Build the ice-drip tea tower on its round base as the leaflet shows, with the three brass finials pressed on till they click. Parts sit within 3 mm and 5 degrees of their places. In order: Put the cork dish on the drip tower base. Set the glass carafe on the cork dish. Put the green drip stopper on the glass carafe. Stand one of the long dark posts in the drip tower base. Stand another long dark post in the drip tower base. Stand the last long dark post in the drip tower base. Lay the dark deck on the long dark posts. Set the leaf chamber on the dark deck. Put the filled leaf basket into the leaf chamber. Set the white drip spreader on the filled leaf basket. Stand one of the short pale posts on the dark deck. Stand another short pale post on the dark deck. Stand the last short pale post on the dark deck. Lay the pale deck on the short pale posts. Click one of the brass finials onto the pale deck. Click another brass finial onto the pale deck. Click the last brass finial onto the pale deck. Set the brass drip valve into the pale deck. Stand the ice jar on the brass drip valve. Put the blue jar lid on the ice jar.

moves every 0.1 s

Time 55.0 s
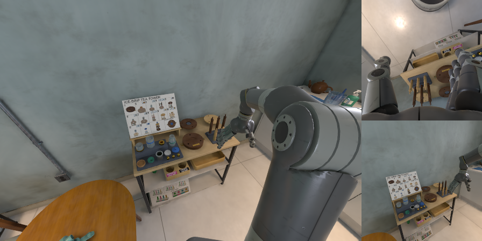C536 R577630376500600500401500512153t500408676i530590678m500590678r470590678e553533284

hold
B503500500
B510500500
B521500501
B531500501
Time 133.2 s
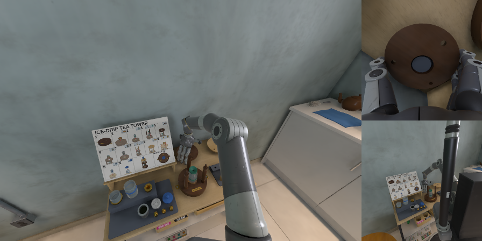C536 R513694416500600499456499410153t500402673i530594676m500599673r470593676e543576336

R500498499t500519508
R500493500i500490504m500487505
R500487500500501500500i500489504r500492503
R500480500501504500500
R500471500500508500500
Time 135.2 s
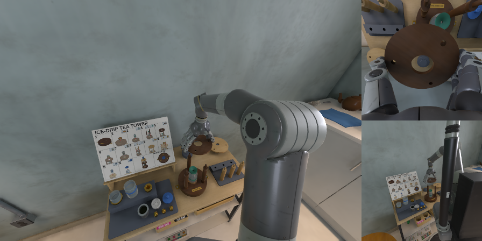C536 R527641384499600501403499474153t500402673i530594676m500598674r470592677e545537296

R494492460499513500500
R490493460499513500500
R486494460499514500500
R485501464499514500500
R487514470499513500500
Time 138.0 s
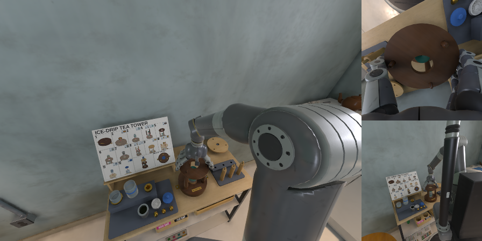C536 R519656360499600500401499510153t500401672i530593676m500598674r470592677e541531281

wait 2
Rt500514506i500494502m500489504r500495502
Rt500505502i500498501m500496502r500498501
R500501500t500499500i500501500m500501500r500501500
Rt500498499i500502499m500502499r500502499
Rt500497498i500503498m500503498r500503498
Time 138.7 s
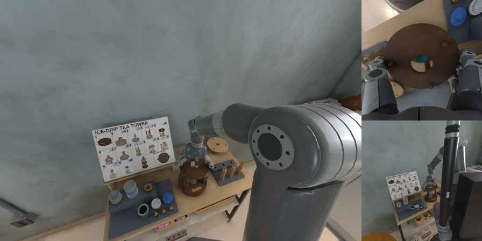C536 R519657360499600501401499510153t500398671i530595676m500600673r470594676e541531281

Rt500497498i500504497m500504497r500504497
R501500500500500500500t500495496i500508495m500506496r500508495
Rt500497498i500506496m500502498
Rt500499499m500499500
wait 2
R500499500
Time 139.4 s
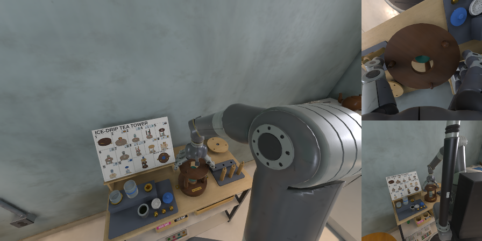C536 R519657360499600500401499510153t500395668i530603670m500603670r470602671e541531281

hold
R500499500
R500498500
R500494500
R500488500
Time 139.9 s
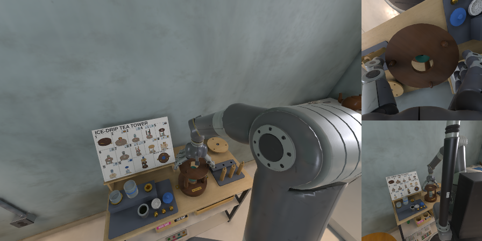C536 R519655359499600500401499510153t500395668i530603670m500603670r470602671e541531280

R500482500
R500479499
R500482500
R500488500
R500495500
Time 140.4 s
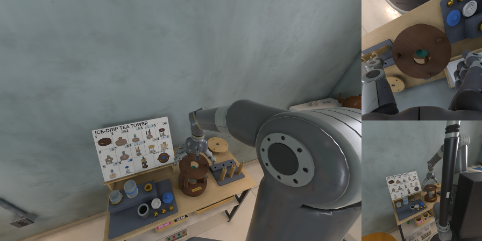C536 R519646359499600501401499510153t500395668i530603670m500603670r470602671e541530275

R500498500
hold
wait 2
Rt500502501i500504498m500498501r500504498
Rt500506504i500508496m500494504r500511494
Rt500510506i500515491m500490506r500513493
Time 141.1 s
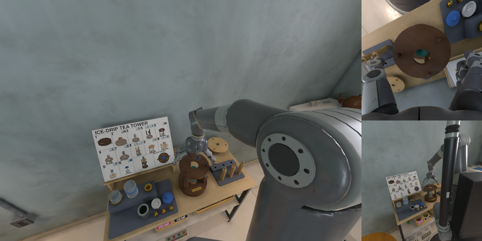C536 R519646359499600500401499510153t500397670i530609668m500600672r470610667e541530275

Rt500511507i500517489m500490507r500514491
hold
Ri500507495r500507495
Rm500498501r500505496
Ri500501499r500504497
R500499500t500505500m500495500
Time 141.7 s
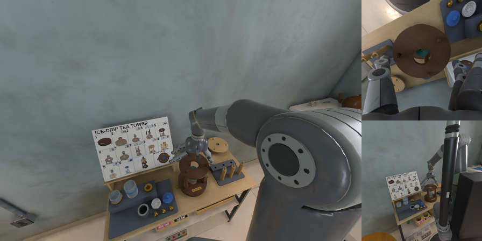C536 R519646359499600500401499510153t500407676i530624657m500591678r470624658e541530275

R498492500500498500500t500512500m500488500
R494485498500495500500m500489500
R480486494500492500500t500510499m500490499
R466491490500489500500t500508499m500490499
R456498487499487500500t500507500m500489500
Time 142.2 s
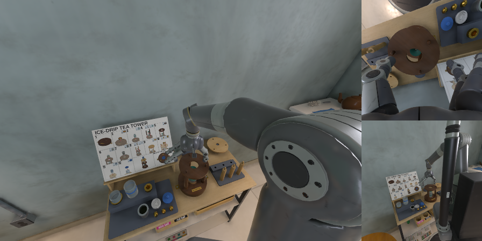C536 R510640357498600500400499498129t500422676i530624657m500574678r470625657e540529272

R453502486499486500500t500506500m500488500
R452504485500486500500t500507500m500488500
R451505485500487501500t500507500m500488500
R451505485500487501500t500508499m500488500
R452505486500486501500t500508499m500488500
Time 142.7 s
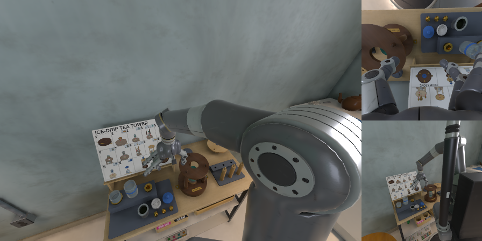C536 R484642349499600499404499472101t500432676i530624657m500556678r470625657e535530276

R452504486500486501500t500509500m500488500
R452504485500487501500t500509500m500495500
R452505485500487501500t500510500m500495500
R452505485500486501500t500510500m500496500
R451504485500486501500t500510500
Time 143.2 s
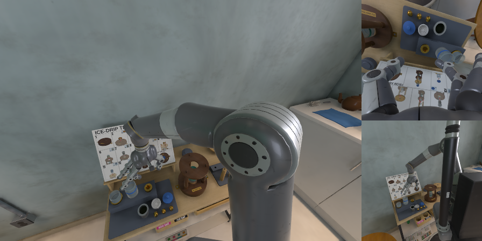C536 R456645341499600499415498448077t500445676i530624657m500544678r470625657e527534285

R452504486500487501500t500511500
R452504486500487501500t500503500i500499501m500492499r500499501
R452505486500486501500t500502500i500501500m500499500r500499500
R452505485500486501500t500503500i500500501m500496500
R453506485500487501500t500504500i500499500m500503501r500501499
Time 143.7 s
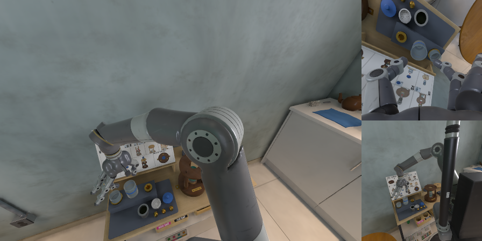C536 R429647333499600498432498427064t500452676i530625657m500539678r470621660e514542296

R457514487500487501500i500499500m500503500r500503497
R463525489500487501500i500501499m500503500r500503497
R477535494500487501500r500504496
R492538498500488501500
R500530500500492501500r500505496
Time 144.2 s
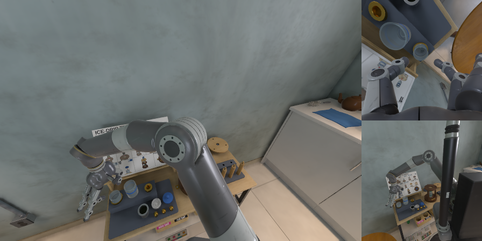C536 R413662328500600497452497412063t500455676i530625657m500542678r470621661e500554304

R501518500500495501500
R501509500
R501504500501499501500
hold
R500500500
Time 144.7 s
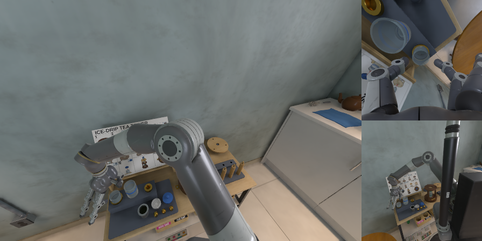C536 R413668328499600498456497410063t500456676i530625657m500542678r470625657e500555306

hold
hold
hold
R500509500
R500517500
R500518499
